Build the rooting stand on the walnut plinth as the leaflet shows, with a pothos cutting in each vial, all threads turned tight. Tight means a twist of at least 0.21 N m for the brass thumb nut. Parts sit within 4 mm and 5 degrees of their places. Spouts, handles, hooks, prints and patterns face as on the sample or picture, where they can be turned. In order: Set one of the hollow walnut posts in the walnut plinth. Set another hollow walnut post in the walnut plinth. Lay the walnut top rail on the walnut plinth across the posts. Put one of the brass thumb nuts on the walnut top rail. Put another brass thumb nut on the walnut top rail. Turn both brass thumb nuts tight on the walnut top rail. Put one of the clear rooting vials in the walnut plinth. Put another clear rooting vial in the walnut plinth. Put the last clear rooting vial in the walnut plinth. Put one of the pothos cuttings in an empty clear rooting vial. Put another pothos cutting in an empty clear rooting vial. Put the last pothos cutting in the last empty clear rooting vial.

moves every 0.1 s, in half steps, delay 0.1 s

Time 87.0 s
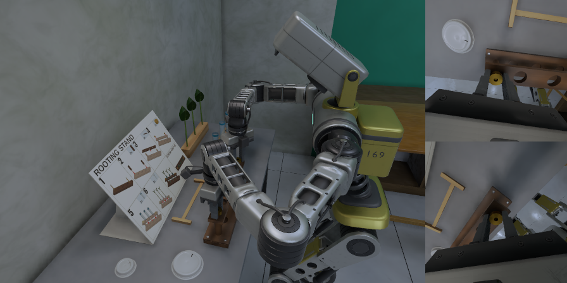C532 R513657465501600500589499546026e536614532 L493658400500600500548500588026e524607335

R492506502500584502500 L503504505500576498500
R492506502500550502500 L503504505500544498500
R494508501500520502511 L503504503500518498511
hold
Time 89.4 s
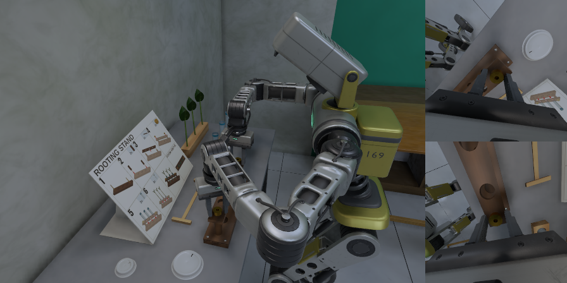C532 R512657465500600500404500526037e535612532 L493658401500600500406500465037e524606335

R500500500498386500500 L500498498500384500500
R500500500498386500500 L500500500500386500500
R500500500500386502500 L500500500498386500500
R500500500500386502500 L500498500498386500500
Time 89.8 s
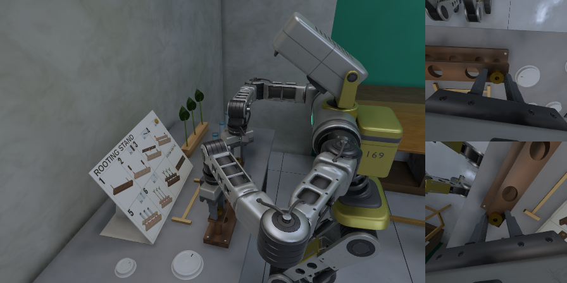C532 R512657465500600500416500446037e536611533 L493657400500600500463500407037e524606335

R502500500500384500500 L500498500500386500500e502496500
R500498500500384500500 L500500500500386500500
R500498500500386500500 L500500498500386500500
R500500500500386500500 L500500498500386500500
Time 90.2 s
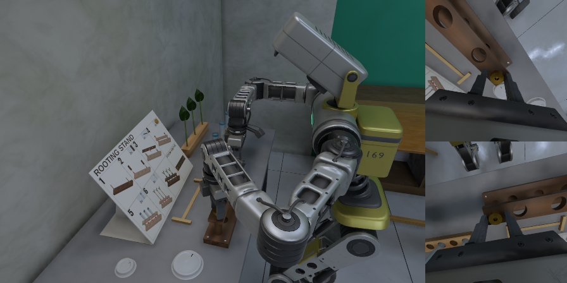C532 R512657464500600500484500401037e536611532 L493657400500600500544500410037e524606335

R500500500500386502500 L500498500500384500500e500494502
R500498500500386502500 L500498500500386500500
R500498500500390500500 L498498500500390500500
R502500500500402500500 L500500500500402500500
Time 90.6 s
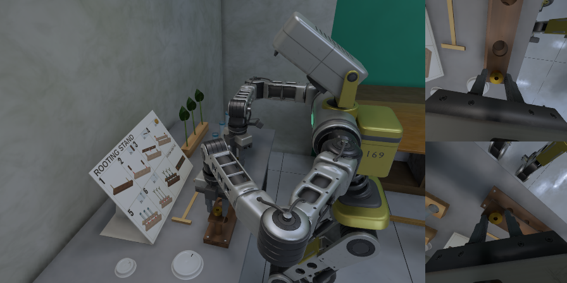C532 R513657464500600500562500421037e536610532 L493657400500600500596500472037e524605335

R500500500500440500500 L500500500500440500500
R500500500500478500500 L500500500500478500500
R500500500500496500500
R500500500500500500463 L500502500500500500463
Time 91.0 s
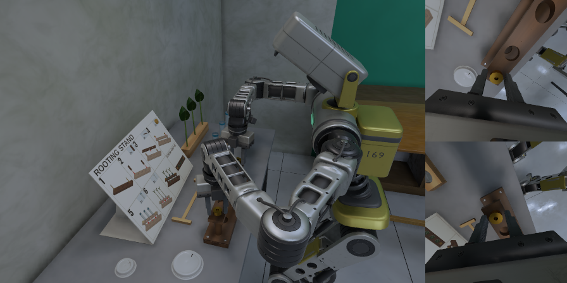C532 R513657464500600500586500449037e535610532 L493657400500600500600500509037e524606335

R500500500
hold
hold
R500500500500506500500 L498500499500506500500
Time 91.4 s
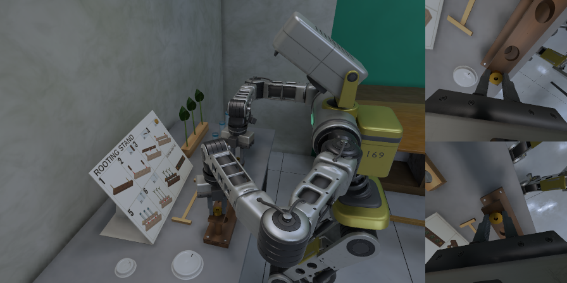C532 R513657464500600500586500449026e535610532 L493657400500600500600500509026e524606335

R500500500500542500500 L498500499500542500500
R500500500500580500500 L498500499500580500500
R502500500500602500500 L498500499500604500500e500496502
R502500500500610500500 L498500499500612500500
